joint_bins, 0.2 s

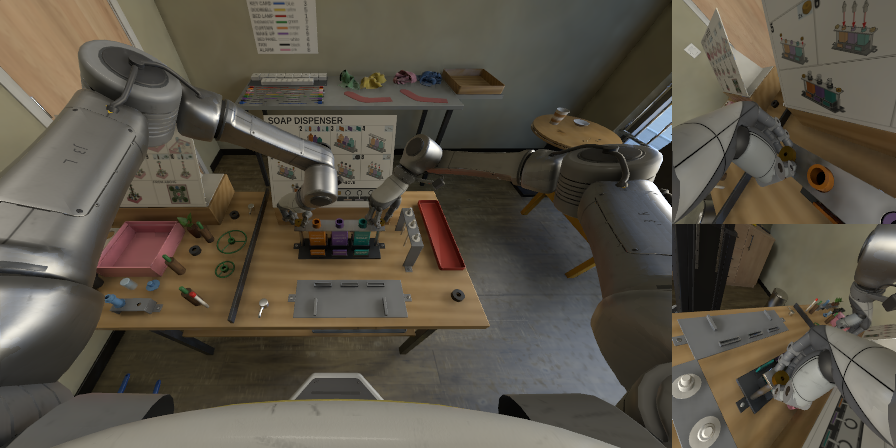R joints 73 49 -91 72 -46 66 80, 599 -145 143, -1 0 -100, -49 87 0, 18, tips 16 33 134, 26 67 136, 6 68 135, -11 47 60. L joints 97 32 -111 91 -105 82 -39, 597 119 142, -1 0 -100, -52 -85 0, 19, tips 16 -33 134, 26 -68 135, 7 -68 134, -11 -47 60. Torso joints 794. Base. Head 0 50. Camera 134 -1 688, 64 0 -77, 0 -100 0

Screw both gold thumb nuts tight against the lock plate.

128 127 128 127 128 130 126 8 128 121 130 128 132 130 128 131 130 128 128 128 128 128 128 127 129 129 128 10 129 134 130 128 124 129 128 126 129 128 128 128 128 128 128 128 128 128
